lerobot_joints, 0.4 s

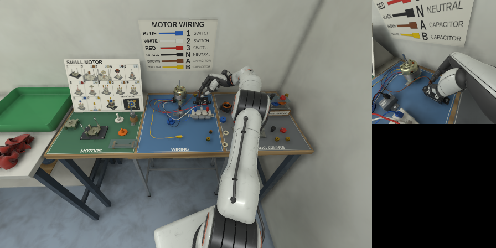R joints 36 63 49 40 73 -65, 803 -265 64, 9 65 -76, 99 -10 3, 0, tips 20 52 177, 23 81 178, 9 64 88, -14 61 80, -31 60 72. Torso joints 500. Base. Camera 17 127 717, 64 -24 -73, -35 -94 0
{"j1.pos": 36.5, "j2.pos": 63.1, "j3.pos": 49.3, "j4.pos": 40.0, "j5.pos": 72.9, "j6.pos": -65.3, "grip.pos": 0, "thumb_x.pos": 20.0, "thumb_y.pos": 52.4, "thumb_z.pos": 176.9, "index_x.pos": 22.8, "index_y.pos": 80.8, "index_z.pos": 177.9, "middle_x.pos": 8.8, "middle_y.pos": 64.3, "middle_z.pos": 88.4, "ring_x.pos": -14.2, "ring_y.pos": 61.2, "ring_z.pos": 79.5, "little_x.pos": -31.3, "little_y.pos": 59.5, "little_z.pos": 72.2, "t1.pos": 500.2, "forward.pos": 0.0, "left.pos": 0.0, "turn_left.pos": 0.0}

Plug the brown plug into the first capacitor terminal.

{"j1.pos": 36.5, "j2.pos": 63.5, "j3.pos": 49.3, "j4.pos": 40.3, "j5.pos": 72.7, "j6.pos": -65.6, "grip.pos": 0, "thumb_x.pos": 20.2, "thumb_y.pos": 61.4, "thumb_z.pos": 173.9, "index_x.pos": 23.7, "index_y.pos": 72.1, "index_z.pos": 175.2, "middle_x.pos": 8.7, "middle_y.pos": 64.3, "middle_z.pos": 88.3, "ring_x.pos": -14.4, "ring_y.pos": 61.5, "ring_z.pos": 79.2, "little_x.pos": -30.4, "little_y.pos": 58.7, "little_z.pos": 72.2, "t1.pos": 500.2, "forward.pos": 0.0, "left.pos": 0.1, "turn_left.pos": 0.0}
